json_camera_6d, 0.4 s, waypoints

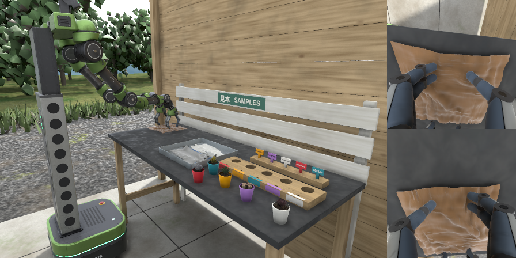R -165 -24 2012, 1 97 25, -80 16 -57, 59, tips 0 -38 145, 12 38 147, -12 38 147. L -272 -56 2152, 1 97 24, 80 -15 59, 55, tips 0 37 146, 12 -35 146, -12 -36 146. Base. Camera 1320, -1 -97 -25
{"right": {"position": [-0.165, -0.024, 2.012], "rotation": [0.596, 0.193, -0.780, -0.803, 0.158, -0.575], "gripper": 0.059, "thumb": [0.000, -0.038, 0.145], "index": [0.012, 0.038, 0.147], "middle": [-0.012, 0.038, 0.147]}, "left": {"position": [-0.272, -0.056, 2.152], "rotation": [-0.605, -0.190, 0.773, 0.796, -0.152, 0.586], "gripper": 0.055, "thumb": [0.000, 0.037, 0.146], "index": [0.012, -0.035, 0.146], "middle": [-0.012, -0.036, 0.146]}, "base": [0.000, 0.000, 0.000]}

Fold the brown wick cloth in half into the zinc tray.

{"right": {"position": [-0.165, -0.024, 2.012], "rotation": [0.596, 0.193, -0.780, -0.803, 0.157, -0.575], "gripper": 0.060, "thumb": [0.000, -0.039, 0.145], "index": [0.012, 0.037, 0.147], "middle": [-0.012, 0.038, 0.147]}, "left": {"position": [-0.273, -0.031, 2.157], "rotation": [-0.605, -0.195, 0.772, 0.796, -0.162, 0.583], "gripper": 0.056, "thumb": [0.000, 0.036, 0.146], "index": [0.012, -0.036, 0.147], "middle": [-0.012, -0.035, 0.146]}, "base": [0.000, 0.000, 0.000]}
